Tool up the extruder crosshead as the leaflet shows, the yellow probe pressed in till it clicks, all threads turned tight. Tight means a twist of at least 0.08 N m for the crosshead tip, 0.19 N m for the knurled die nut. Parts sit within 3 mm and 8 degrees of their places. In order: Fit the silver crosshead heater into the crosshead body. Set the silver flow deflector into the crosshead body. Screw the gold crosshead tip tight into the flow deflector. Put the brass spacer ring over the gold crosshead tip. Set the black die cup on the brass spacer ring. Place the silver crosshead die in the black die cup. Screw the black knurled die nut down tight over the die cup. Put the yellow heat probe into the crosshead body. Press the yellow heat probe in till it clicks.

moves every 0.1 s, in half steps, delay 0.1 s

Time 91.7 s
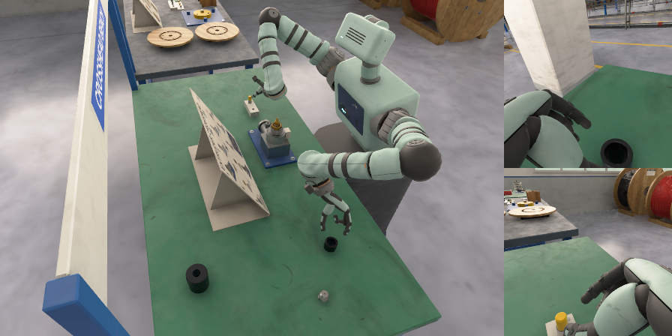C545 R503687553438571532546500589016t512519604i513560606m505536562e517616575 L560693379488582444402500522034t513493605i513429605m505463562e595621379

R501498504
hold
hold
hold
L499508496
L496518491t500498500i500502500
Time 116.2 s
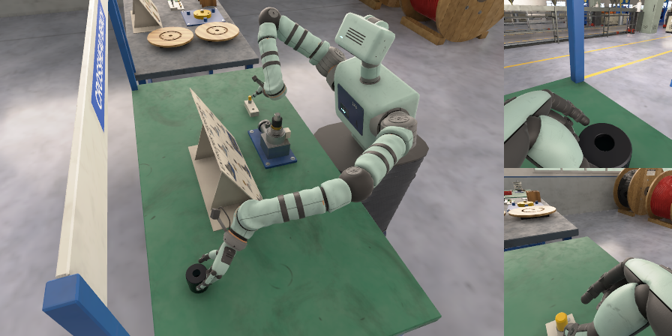C545 R503688554438571532546500589016t512519604i513560606m505536562e517616575 L465694345429571498496500600042t513498605i513423606m506463562e567650387

L497504503t500497500i500503500
Lt500497500i500503500
Lt500497500i500503500
Lt500502500i500503500
Li500503500
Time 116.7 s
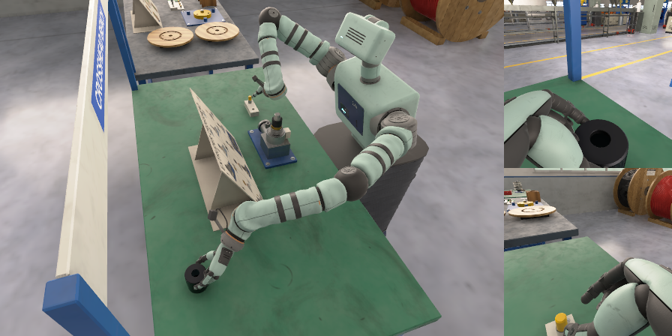C545 R503688554438571532546500589016t512519604i513560606m505536562e517616575 L463695345429571497496500600037t513495605i513428606m506463561e565652389

Li500499500
Lt500491500i501507500
Lt500481499i501516499m500500498
Lt501474497i502524496m500500497
hold
Lt502475496i502524495m500500497
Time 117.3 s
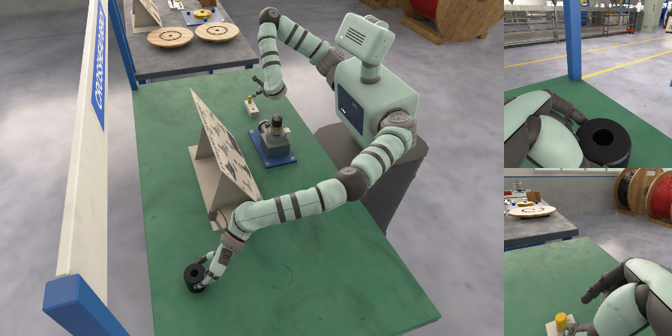C545 R503687554438571532546500589016t512519604i513560606m505536562e517616575 L463695345429571497496500600033t513493605i513431606m506463559e565652389

L504494500t502475496
Li502524495m500500497
hold
hold
L503488503m500500498
L506480504
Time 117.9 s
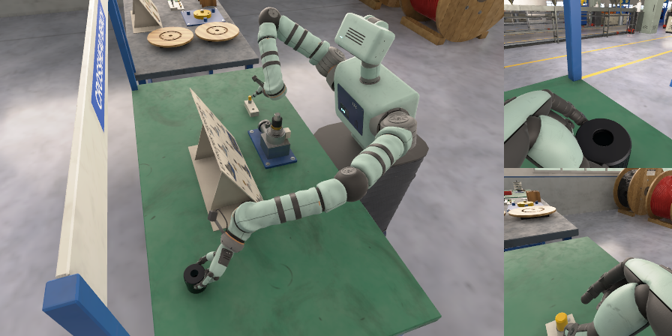C545 R503687554438571533546500589016t512519604i513560606m505536562e517616575 L463695344429571497496500600033t513493605i513431606m506463555e565652388

L511472506
L519464510m500499499
L532450518
L549442526
L566438537
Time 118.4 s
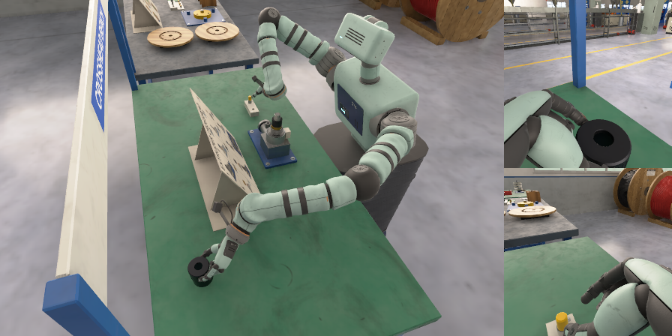C545 R503687553438571533546500589016t512519604i513560606m505536562e517616575 L468687347429571497496500600033t512493605i512431606m506462553e570646385

L577438545e570442471
L580438551
L577440556502504499500
L574442559501512497500
L571442563499518498500
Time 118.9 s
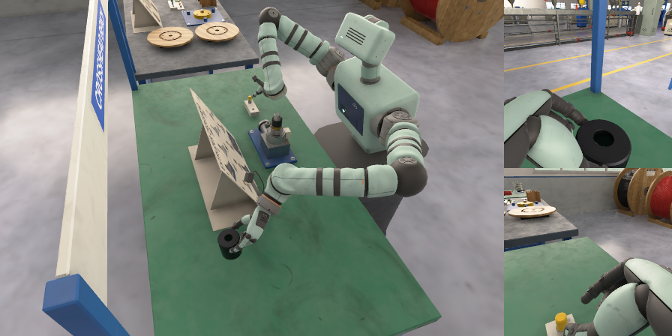C545 R503687554438571533546500589016t512519604i513560606m505536562e517616575 L488671359429570499498500600033t512493605i512431606m506462553e591631377

L568442566500522500500
L564442572502526499500
L555446577502528499500
L549448584500530500500
L543452589499530498500
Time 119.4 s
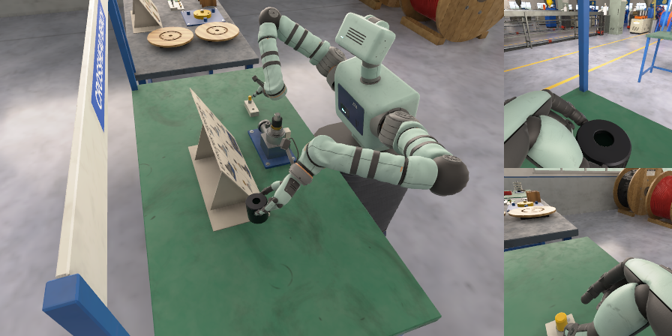C545 R503687553438571533546500589016t512519604i513560606m505536562e517616575 L505658379431570514520500598033t512493605i512431606m506462553e611627374

L538454593499528498500
L533458597500526500500
L529462598502524499500
L524464602502518499500
L521468605500512500500e469472510
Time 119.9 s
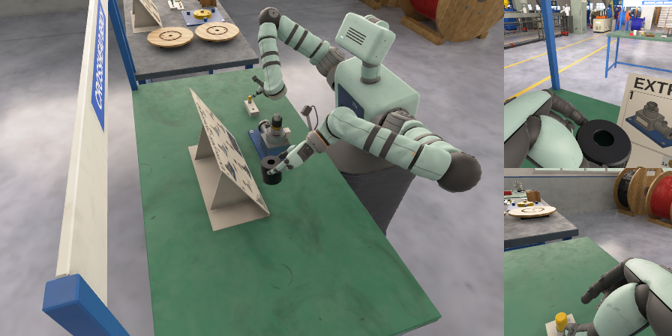C545 R503687553438571533546500589016t513519604i513560606m505536562e517616575 L514648404436571530542500591033t512493605i512431606m506462553e617625374

L517474607500508500500e453464518
L516478609
L516482609t504475496m500500499
L514484608
L511486607
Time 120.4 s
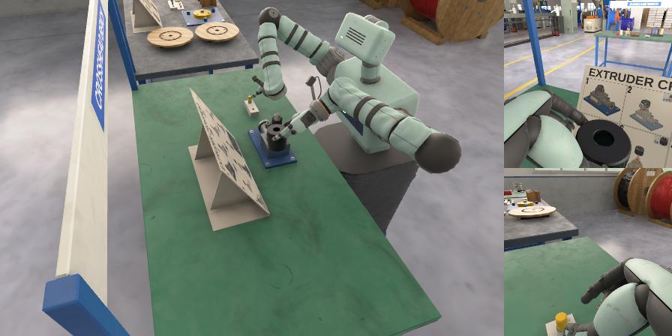C545 R503688554438571533546500589016t512519604i513560606m505536562e517616575 L519643433437571532546500589033t512493605i512431606m506462553e604615380

L511490607
L511496607
L510498605e428456581
L509500597e439462581
L509504584
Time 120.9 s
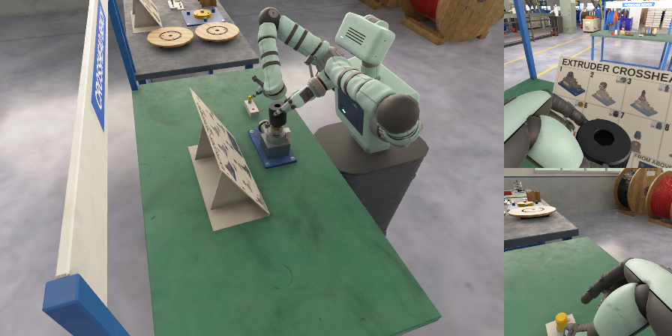C545 R503688554438571533546500589016t512519604i513560606m505536562e517616575 L521642462437571532546500589033t513493605i512431606m506462552e582602398

L507506568
L506506554
L506508538
L506510526
L504504511
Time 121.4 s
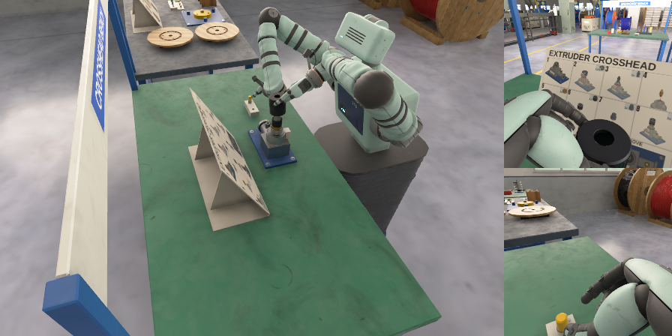C545 R503688554438571532546500589016t513519604i513560606m505536562e517616575 L522646478437571532546500589033t513493605i512431606m506462552e572597415

hold
L504496499
hold
hold
hold
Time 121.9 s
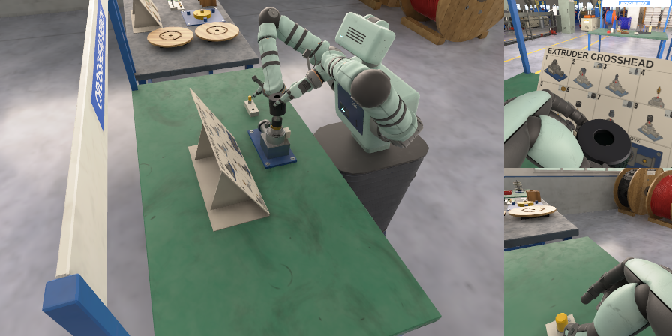C545 R503688554438571532546500589016t512519604i513560606m505536562e517616575 L522646479438571533546500589033t513493605i512431606m506462552e571597417

hold
L503496497
hold
hold
Lt502475496
hold
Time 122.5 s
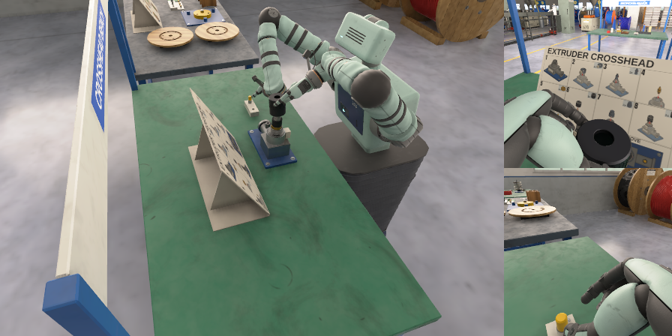C545 R503688554438571532546500589016t512519604i513560606m505536562e517616575 L522647479438571533547500589033t513493605i512431606m506462552e571597417

L506498500502500506500
L512506498508500514500
L512516498508500516500
L508526499
L504536500
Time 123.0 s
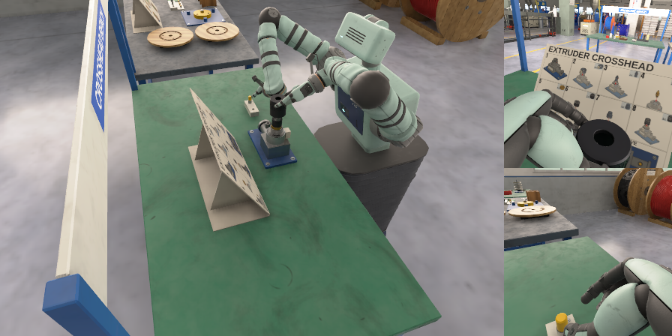C545 R503688554438571532546500589016t512519604i513560606m505536562e517616575 L523649479432564536546500589033t513493605i512431606m506462552e570598417

L503542501
L504538499
L504528499
L504514499
hold
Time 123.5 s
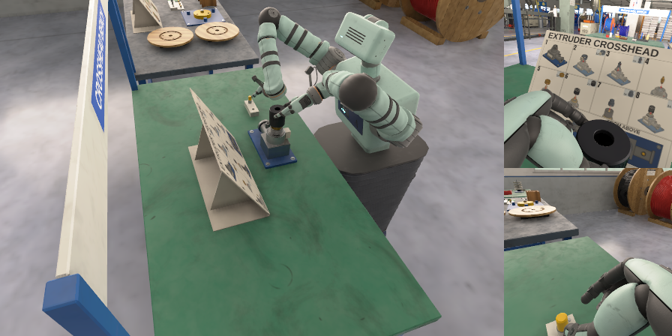C545 R503688554438571532546500589016t513519604i513560606m505536562e517616575 L523659479432564536547500589033t512493605i512431606m506462552e564601420

hold
hold
L503500497501500502500
L502506495503500503500e499502498
L503508497e501498504
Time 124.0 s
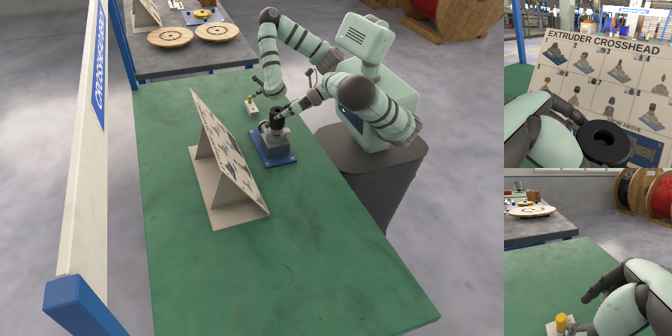C545 R503688554438571532546500589016t513519604i513560606m505536562e517616575 L523661479432563536547500589033t512493605i512431606m506462552e564602420

L504508499e500498506
L504510500
L504508500
hold
hold
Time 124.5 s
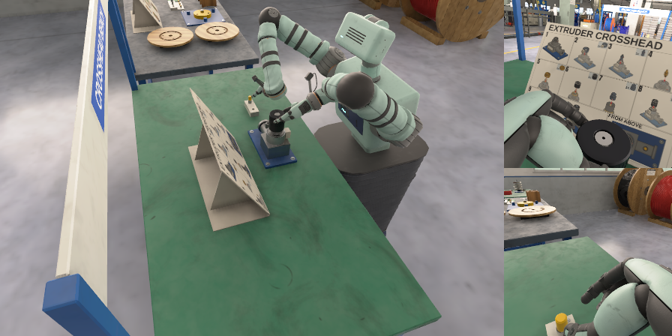C545 R503688554438571532546500589016t513519604i513560606m505536562e517616575 L523664479431563537546499589033t513493605i512431606m506462552e563602422

hold
L502500499t501487499i501512499
Lt499500500i500500501
Lt500501500i500499500
Lt500501500i500499500
Lt500501500i500498499
Lt500502500i500498500
L502496499t500508500i500491500m500501504
Li500492500m500501505
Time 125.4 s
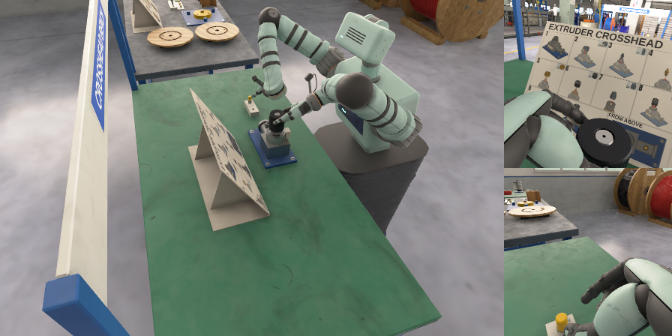C545 R503688554438571532546500589016t512519604i513560606m505536562e517616575 L523665479431563537547499589039t513497605i513427606m506462552e563602422

Lt500503500m500500505
Lm500500505
Lm500500505
hold
L502496499495498491500
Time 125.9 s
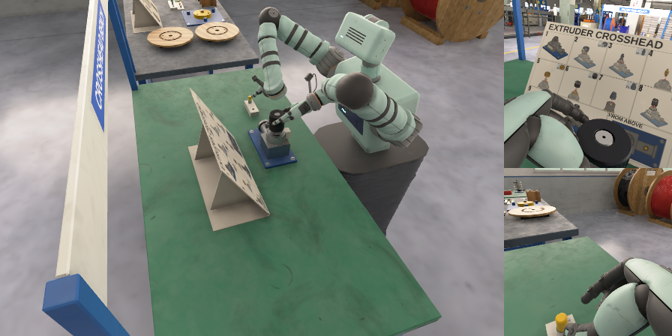C545 R503688554438571532546500589016t512519604i513560606m505536562e517616575 L523664478431563537547499589047t513502605i513420605m506463560e563602422

L499494503486496473500m499500502
L493490505479482450500
L488490509473462429500
L490490512479442422500m500500501
L492490514489424431500
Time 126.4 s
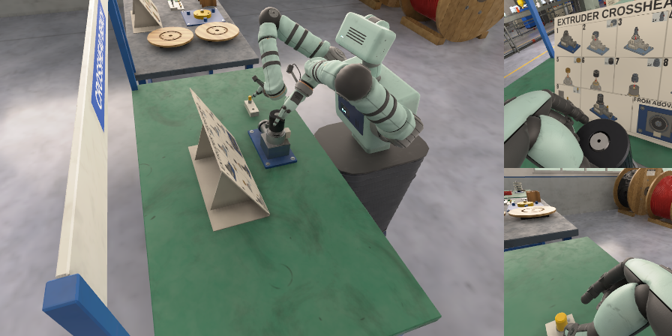C545 R503687554437571533546500589016t512519604i513560606m505536562e517616575 L522664479460591511526499597047t513502605i513420605m505464563e563599428

L493492509500412444500m501500500
L495494504508404459500m500500499e468534557
L497496499510398475500
L499496498506394489500
L502496499503392497500e478534487
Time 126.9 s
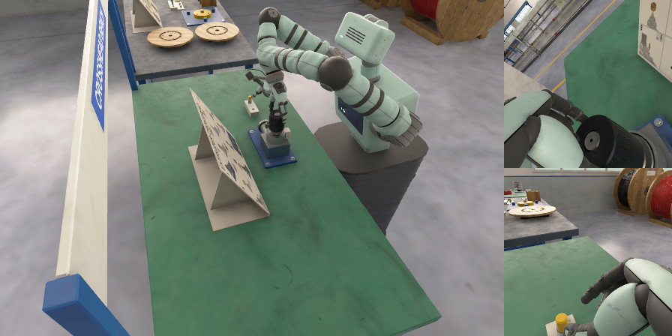C545 R503688554438571532546500589016t512519604i513560606m505536562e517616575 L521663480500600500440500580047t513502605i513420605m505463562e556604447

L504498499500392500500
L504498499498394501500
L503498497500394500500
L502498495501392502500
L503498497501392502500e498556400
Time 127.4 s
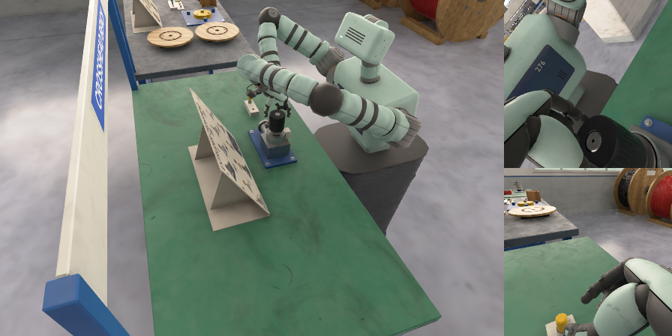C545 R503688554438571532546500589016t512519604i513560606m505536562e517616575 L521663481500600500401500490047t513502605i513420605m505463562e550616434

L504498499500392500500t500497500i500503500
L504498499500390500500t500495501i500506501
L504496500501390502500t499500500i500501500
L504496500501390502500t500499500i500502500
L503496501503404501500t500492500i500508500m500500498
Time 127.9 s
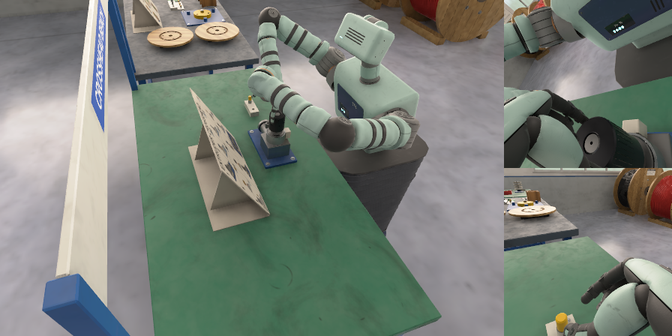C545 R503688554438571532546500589016t512519604i513560606m505536562e517616575 L521664480501600499459499409043t513499605i513424606m505463562e555626408

L503496501503430503500t500499499i500502499m500500501
L503498501501458502500t500499499i500502499m500500501
L503498501501482502500t500499500i500503500m500500501
Lt501485499i501516499m500500498
Lt501476497i502524496m500500497
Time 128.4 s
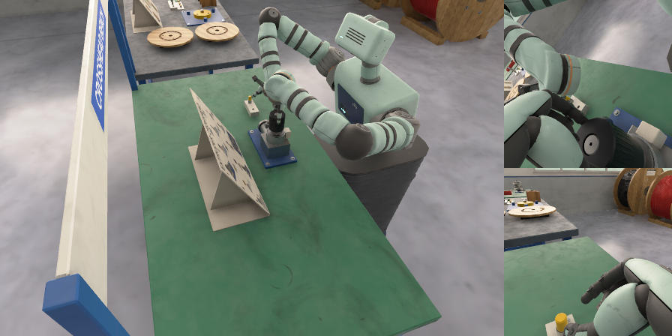C545 R503688554438571532546500589016t513519604i513560606m505536562e517616575 L521663480500600500505500400037t513495605i513429605m505464562e563624399

L502496499500510500500t501475497i502525496
L502496499500528500500t501474496i502526495m500500497
L502498499498556501500
L502498499498588501500m500500497
L502498499500610500500
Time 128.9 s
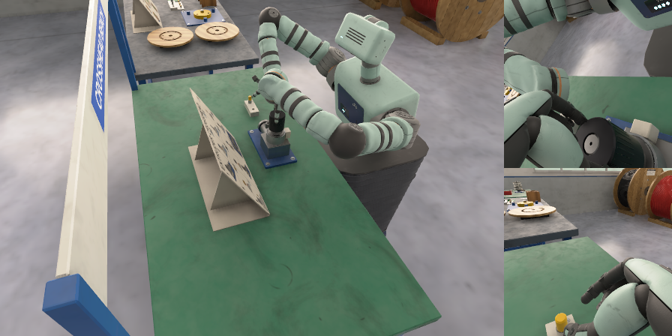C545 R503687554437571532546500589016t512519604i513560606m505536562e517616575 L521663480500600499473499404033t514493605i512430605m505463558e560626402

L502498499500618500500
L503498501500618500500m500500498
L503498501500618500500
L503498501498618501500t499476496m500500498
L503498501499616503500
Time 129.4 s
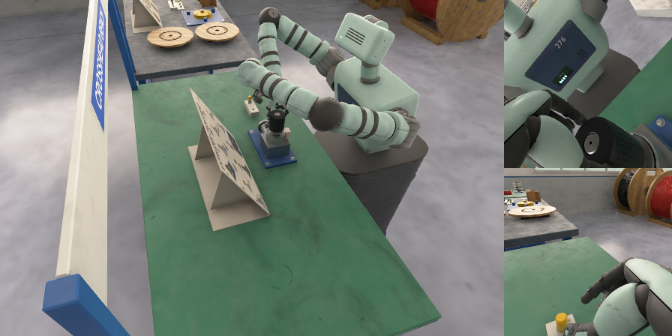C545 R503688554438571532546500589016t512519604i513560606m505536562e517616575 L521664480500600501402501481033t514492605i512430605m505463555e549622425

L503498503499616503500m500499498
L503498501498618501500
L503498501498618501500
L503498501499618503500
L503498501499620503500t497476496
